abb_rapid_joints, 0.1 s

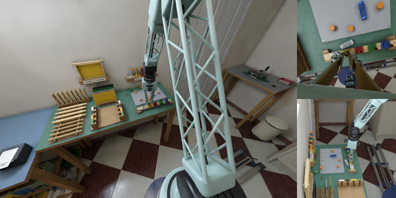R joints 7 35 117 0 28 13, 694 -80 76, 0 0 -100, -34 -94 0, 20. Torso joints 160. Camera 58 179 710, 70 -28 -66, -37 -93 0
MoveAbsJ [6.9,34.7,117.4,0.2,27.7,13.0], vmax, fine, tool0;
g_MoveTo 19.8;
Set_torso [160.4];

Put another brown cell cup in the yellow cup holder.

MoveAbsJ [6.9,33.9,117.1,0.2,28.7,13.0], vmax, fine, tool0;
